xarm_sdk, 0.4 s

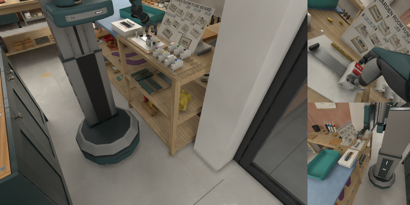R 49 489 935, 0 0 -100, 2 100 0, 27, tips 14 16 124, 15 70 125, 7 46 63. Base. Camera 1124 -217 1486, -61 40 -68, 57 82 -3
arm.set_servo_cartesian([48.9, 488.6, 935.1, 179.8, -0.3, 179.1])
arm.set_gripper_position(241)
arm.move_thumb(14.3, 15.5, 123.9)
arm.move_index(14.9, 69.9, 125.0)
arm.move_middle(6.6, 45.5, 62.9)
base.move(0.0, 0.0, 0.0)

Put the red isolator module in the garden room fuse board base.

arm.set_servo_cartesian([49.6, 487.9, 943.8, 180.1, -0.3, 179.1])
arm.set_gripper_position(301)
arm.move_thumb(14.4, 9.7, 124.2)
arm.move_index(14.6, 75.1, 125.5)
arm.move_middle(6.6, 45.5, 62.8)
base.move(-0.2, 0.0, 0.0)
